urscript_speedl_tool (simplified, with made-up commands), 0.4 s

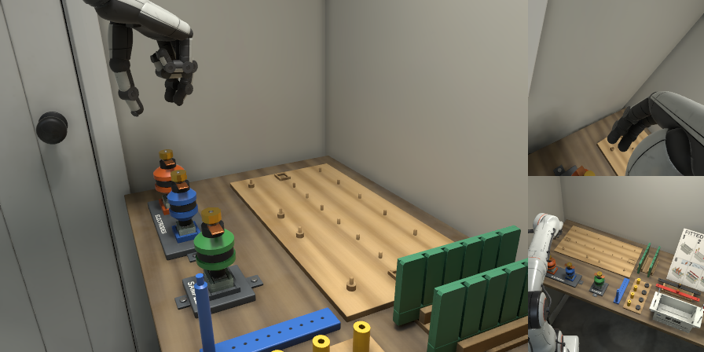R -200 149 753, -3 100 8, 64 -4 77, 60, tips 21 26 177, 34 108 178, 9 107 178, -14 57 94, -30 55 85. Camera 1228, -2 38 93, 100 5 0

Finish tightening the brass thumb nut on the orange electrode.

speedl(in_tool([0.003, 0.002, -0.031, 0.00, 0.00, 0.00]), a=5)
rq_move(142)
set_thumb([0.000, 0.000, 0.000])
set_index([0.000, 0.000, 0.000])
set_middle([0.000, 0.000, 0.000])
set_ring([0.000, 0.000, 0.000])
set_little([0.000, 0.000, 0.000])
